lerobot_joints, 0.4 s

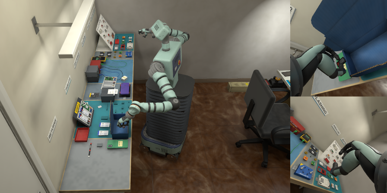R joints -19 73 38 135 65 -54 44, 429 -400 271, 56 -5 -82, 82 16 55, 19, tips 14 17 91, 14 61 92, 6 37 62. L joints -51 42 65 111 91 -77 28, 122 668 121, -2 0 -100, -77 -64 1, 7, tips 15 -25 90, 15 -51 92, 6 -37 53. Torso joints 245. Base. Camera -464 1690 1450, 28 -69 -66, -93 -38 0
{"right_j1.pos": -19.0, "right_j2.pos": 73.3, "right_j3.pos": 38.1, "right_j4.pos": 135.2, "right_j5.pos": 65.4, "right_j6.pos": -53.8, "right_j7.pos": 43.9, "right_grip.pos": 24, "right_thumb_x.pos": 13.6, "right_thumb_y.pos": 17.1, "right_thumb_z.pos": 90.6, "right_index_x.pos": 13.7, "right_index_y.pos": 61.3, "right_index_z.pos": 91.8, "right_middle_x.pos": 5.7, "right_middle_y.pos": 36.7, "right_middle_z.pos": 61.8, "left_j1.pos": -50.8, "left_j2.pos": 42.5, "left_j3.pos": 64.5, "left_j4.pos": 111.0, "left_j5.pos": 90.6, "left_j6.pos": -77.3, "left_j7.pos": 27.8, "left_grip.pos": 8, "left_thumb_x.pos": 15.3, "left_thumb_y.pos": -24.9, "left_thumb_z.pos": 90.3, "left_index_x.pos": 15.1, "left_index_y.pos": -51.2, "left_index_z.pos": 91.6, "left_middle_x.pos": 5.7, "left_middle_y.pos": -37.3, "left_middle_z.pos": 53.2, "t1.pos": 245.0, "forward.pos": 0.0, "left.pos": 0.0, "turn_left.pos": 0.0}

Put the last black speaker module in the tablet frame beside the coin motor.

{"right_j1.pos": -19.1, "right_j2.pos": 73.3, "right_j3.pos": 38.2, "right_j4.pos": 135.2, "right_j5.pos": 65.6, "right_j6.pos": -53.8, "right_j7.pos": 43.8, "right_grip.pos": 24, "right_thumb_x.pos": 13.7, "right_thumb_y.pos": 17.1, "right_thumb_z.pos": 90.7, "right_index_x.pos": 13.5, "right_index_y.pos": 61.4, "right_index_z.pos": 91.8, "right_middle_x.pos": 5.7, "right_middle_y.pos": 36.7, "right_middle_z.pos": 61.9, "left_j1.pos": -49.3, "left_j2.pos": 41.5, "left_j3.pos": 66.3, "left_j4.pos": 118.8, "left_j5.pos": 101.8, "left_j6.pos": -84.1, "left_j7.pos": 18.7, "left_grip.pos": 0, "left_thumb_x.pos": 15.5, "left_thumb_y.pos": -29.0, "left_thumb_z.pos": 88.3, "left_index_x.pos": 15.5, "left_index_y.pos": -46.6, "left_index_z.pos": 89.4, "left_middle_x.pos": 5.7, "left_middle_y.pos": -37.4, "left_middle_z.pos": 53.1, "t1.pos": 244.4, "forward.pos": -0.1, "left.pos": 0.0, "turn_left.pos": 0.0}
